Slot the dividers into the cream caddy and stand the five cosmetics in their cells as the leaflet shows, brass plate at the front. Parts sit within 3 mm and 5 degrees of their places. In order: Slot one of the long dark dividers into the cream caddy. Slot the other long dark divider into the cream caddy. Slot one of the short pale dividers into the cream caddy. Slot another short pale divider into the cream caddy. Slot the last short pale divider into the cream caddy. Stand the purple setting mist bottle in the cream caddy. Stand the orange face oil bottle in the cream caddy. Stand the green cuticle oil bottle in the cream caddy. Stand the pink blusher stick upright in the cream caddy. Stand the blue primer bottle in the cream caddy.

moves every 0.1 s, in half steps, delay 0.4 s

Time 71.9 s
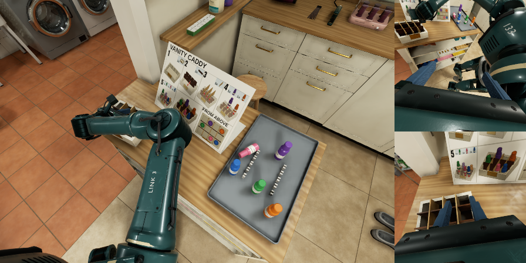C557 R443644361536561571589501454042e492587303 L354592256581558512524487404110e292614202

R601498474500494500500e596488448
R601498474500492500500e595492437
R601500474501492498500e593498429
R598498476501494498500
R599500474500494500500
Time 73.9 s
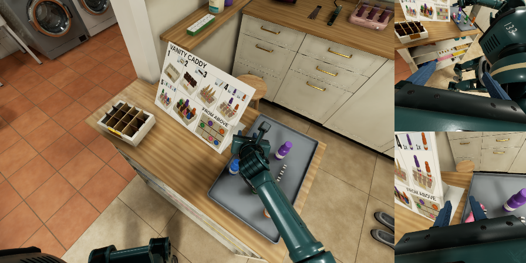C557 R556642332515558580598501481042e556597216 L354592256581558512524487404110e293615202

R588498477502494499500e498506491
R565498483502494499500e498516493
R541498489500496500500e499516498
R520500495e499510502
R509502498
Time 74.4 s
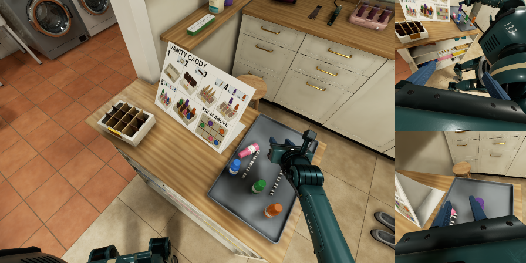C557 R580641325511557581599500486042e555593210 L354592256581558512524487404110e292615202

hold
hold
hold
R500514506
R503528511501500498500
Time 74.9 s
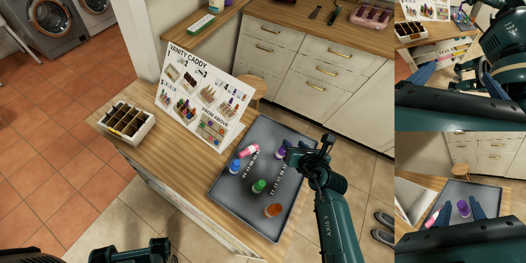C557 R586641324510557581599500488042e555596210 L354592256580558512524487404110e293615202

R504534516
R502532515
R501528513
R502522509
R502512507
R501506504
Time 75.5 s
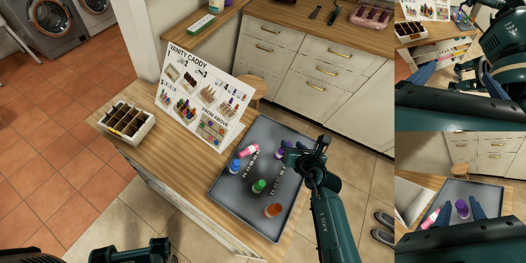C557 R586647327510557582599500488042e556596214 L354592256580558512524487404110e293615202

hold
hold
hold
R501500498500500500460
R501500498500500500460
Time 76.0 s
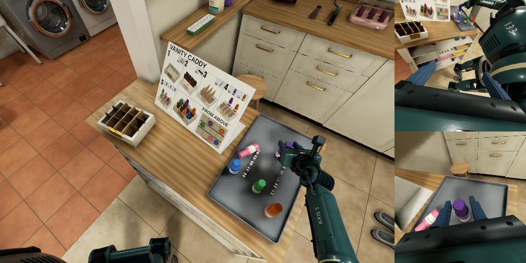C557 R586651329510557582599500488042e556597217 L354592256580558512524487404110e293615202

R500500500500500500462
hold
hold
hold
R500486500
R500462500
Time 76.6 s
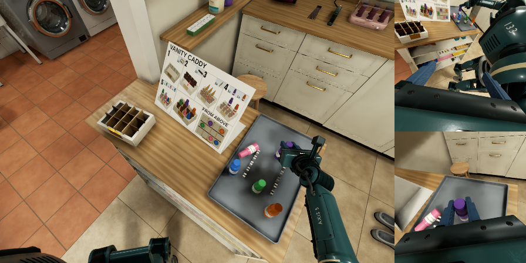C557 R586651328510557581599500488025e556597217 L354592256580558512524487404110e293615202

R496436501e499488483
R489414501500498500500e499490483
R477406502500496500500e497492481
R456408502500492500500
R431428503500488500500
